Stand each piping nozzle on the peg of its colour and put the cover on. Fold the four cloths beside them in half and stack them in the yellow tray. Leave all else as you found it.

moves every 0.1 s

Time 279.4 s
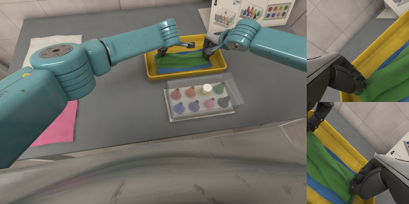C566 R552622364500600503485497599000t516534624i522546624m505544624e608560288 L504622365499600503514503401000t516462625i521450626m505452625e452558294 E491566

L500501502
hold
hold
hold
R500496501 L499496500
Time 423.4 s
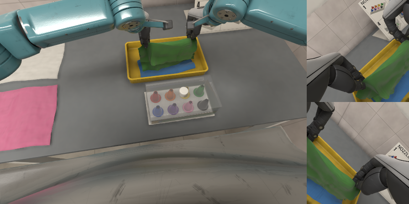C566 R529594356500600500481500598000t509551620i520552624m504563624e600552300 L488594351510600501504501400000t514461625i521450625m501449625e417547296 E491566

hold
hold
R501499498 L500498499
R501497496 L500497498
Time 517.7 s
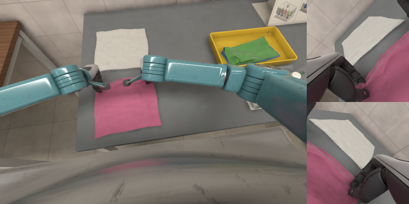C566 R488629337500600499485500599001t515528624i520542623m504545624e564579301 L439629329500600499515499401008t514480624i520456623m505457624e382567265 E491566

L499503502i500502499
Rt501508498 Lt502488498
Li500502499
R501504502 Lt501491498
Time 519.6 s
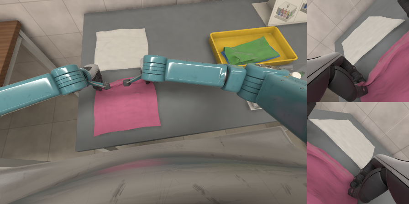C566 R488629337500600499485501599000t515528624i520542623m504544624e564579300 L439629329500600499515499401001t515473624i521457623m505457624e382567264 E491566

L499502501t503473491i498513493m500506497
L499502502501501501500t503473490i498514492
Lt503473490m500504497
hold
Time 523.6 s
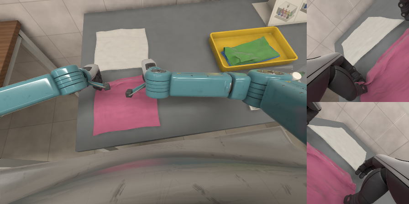C566 R489626335498598517486482597058t515510624i521583625m504583626e568582297 L439629329500600500514500401000t515471624i520457623m505459622e382567264 E491566

R501503498
R500503500501500500500
R500503501
hold
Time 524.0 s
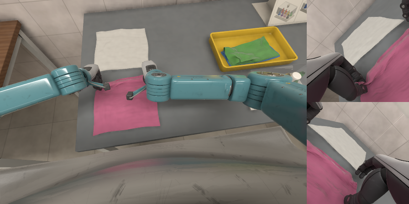C566 R490627334497598520486480597058t515510624i521583625m504583626e568582297 L439629329500600500514500401000t515471624i520457623m505459622e382567264 E491566

hold
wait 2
R500502500
R500503500
R500503500
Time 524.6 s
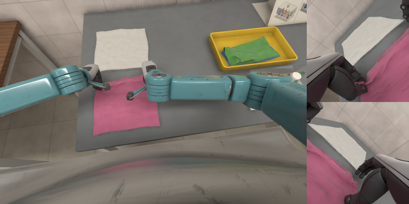C566 R490627334497598520486480597058t515510624i521583625m504583626e568583296 L439629329500600500514500401000t515471624i520457623m505459622e382567264 E491566

R500503500
hold
hold
R500503501
Rt500499500
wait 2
R500503498 L498500500500499500500
R500503496 L498499499
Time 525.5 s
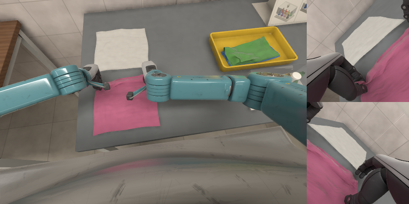C566 R490627334497598519486481597057t515511624i521583625m504583626e568583296 L439629329500600500515500401000t515471624i520457623m505459622e382567264 E491566

R499503493 L499497497
R499503491 L499495496
R499503490 L499496495
R499502490t501495501 L499498494
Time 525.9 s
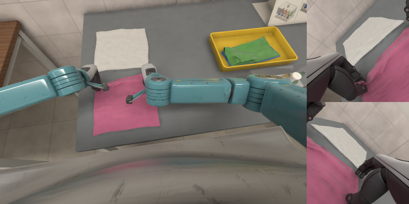C566 R489627332497598520486480597054t514514624i521583625m504583626e568584295 L439628327500600500515500401000t515471624i520456623m505459622e381567263 E491566

R499502489t501493501 L498499493
R499502489t501492501 L498499493
R499503489t502491500 L499500493
R499503490 L499500493
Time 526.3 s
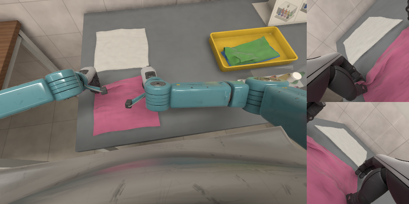C566 R489627328497598520486480597055t515514625i521583625m504583626e568585294 L438627324500600500515500401000t515471624i520456623m505459622e380567261 E491566

R499503490500500500500t502491500 L499500494
R499503491t501490500 L499500495
R499503493 L499500496
R499503494 L499500497
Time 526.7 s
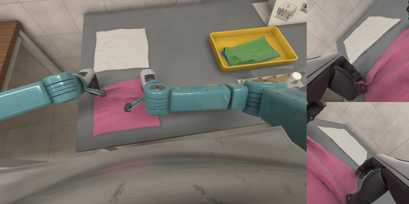C566 R489627325497598520486480597057t515512625i521583625m504583626e567586293 L437627322500600500515500401000t515471624i520456623m505459622e379566260 E491566

Rt501491499
Rt501490499
hold
hold
R500503496t501492500 L499500499
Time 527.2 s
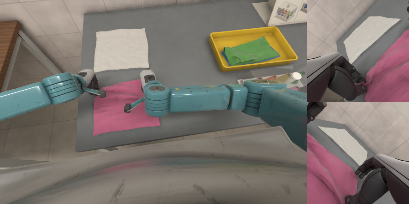C566 R488627325497598520486480597059t515510624i521583625m504583626e567586293 L437627322500600500515500401000t515471624i520456623m505459622e379566259 E491566

R499503494 L499500498
R498503492 L498500497
R498504491 L497500496
R498504491500499499500t502493500 L497499495500500499500
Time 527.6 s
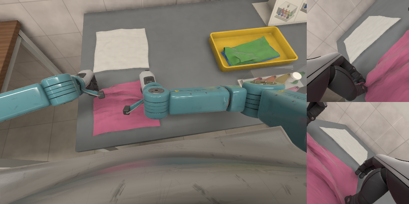C566 R488627323497598520486480597059t515509624i521583625m504583626e567587292 L437627320500600500515500401000t515471624i520456623m505459622e378566258 E491566

R498503490t502493500e497501500 L498499495
R497503490 L498499496
R498503492 L498500497
R498503493 L498500498
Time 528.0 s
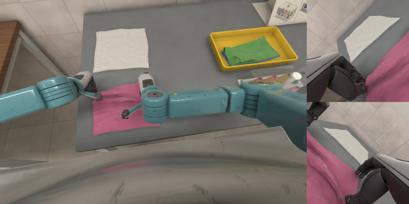C566 R487627320497598520485480597058t515510624i521583625m504583626e566587292 L436627319500600500515500401000t515471624i520456623m505459622e377566257 E491566

hold
R499503496t503493500 L499499499
hold
L500500500
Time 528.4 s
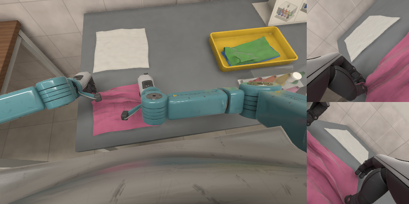C566 R487627319497598520485480597058t515510624i521583625m504583626e565587292 L435627318500600500515500401000t515471624i520456623m505459622e376565256 E491566

hold
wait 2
R500500498498500500500 L500498500
R500496499497500500500 L500496501
R499492503497501500500 L500495502
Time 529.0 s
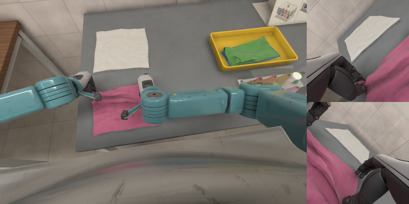C566 R487626319498598518485482597064t517505624i521583625m504583626e565587292 L435626318500600500515500401000t515471624i520456623m505459622e376565256 E491566

R498490506495501500500t499503500 L501494502
R497492509493500499500t498506500 L501494503
R497497512492500499500 L501495505
R497502513492500499500 L501497506
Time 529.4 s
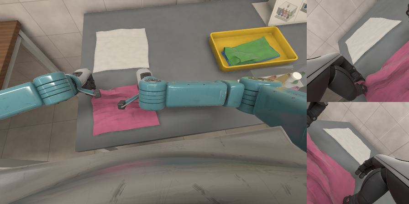C566 R486624322499600509486491599060t516508624i521583625m504583626e564585295 L436624320500600500515500401000t515471624i520456623m505459622e377564257 E491566

R497506511492500499500 L501498506
R498508506495500499500 L501498506
R499509503497500499500 L500498506
R500509501 L500499504
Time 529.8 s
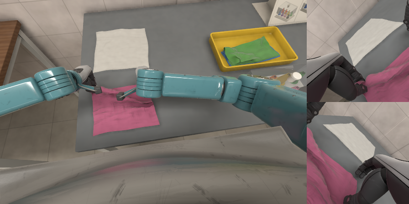C566 R485627325500600500486500599059t515509624i521583625m504583626e562585295 L436623322500600500515500401000t515471624i520456623m505459622e377564259 E491566

R500506501499500500500e501499501 L500500503
R500503500e501498502
R500501500
hold
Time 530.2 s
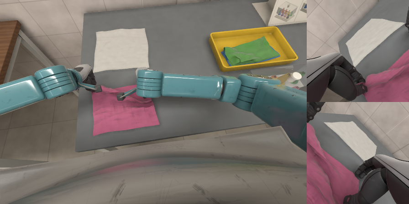C566 R485628325500600499486501599059t515509624i521583625m504583626e562584296 L436623323500600500515500401000t515471624i520456623m505459622e378564259 E491566

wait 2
R498500499
R497500499501500501500
R498500499
R499500499
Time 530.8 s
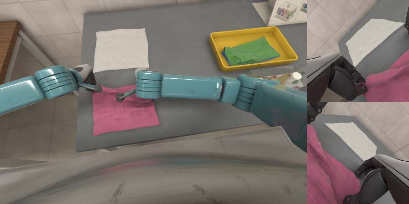C566 R484628324500600500486500599059t515509624i521583625m504583626e562585296 L436623323500600500515500401000t515471624i520456623m505459622e378564259 E491566

hold
hold
hold
R500502500
R500503500
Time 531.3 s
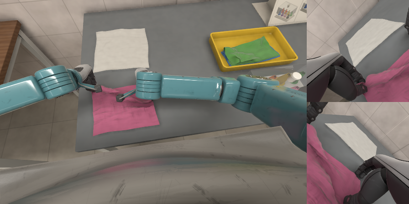C566 R484629324499600500486500599059t515509624i521583625m504583626e562585295 L436623323500600500515500401000t515471624i520456623m505459622e378564259 E491566

R500504500
R500504500
R500504500t500501500
Rt500502500m501501500
hold
hold
Rt500503500
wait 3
R500503500t500504500
hold
hold
Rt500504501
hold
Rt500505501
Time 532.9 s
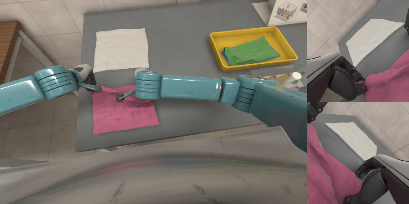C566 R484629324499600500486500599059t515509625i521583625m504584625e561585295 L436623323500600500515500401000t515471624i520456623m505459622e378564260 E491566

R501503500
hold
Rt500504499
hold
hold
Rt501504500
Rm499500501
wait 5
Rt502515500
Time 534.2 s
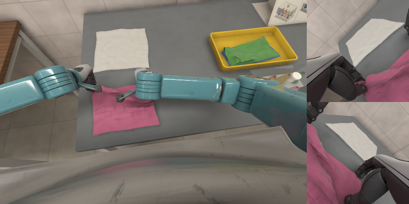C566 R484629324499600500485500599058t515511624i521583625m504584626e562585295 L436623323500600500515500401000t515471624i520456623m505459622e378564260 E491566

Rt501514501
Rt501514501
Rt502515500
Rt502516499
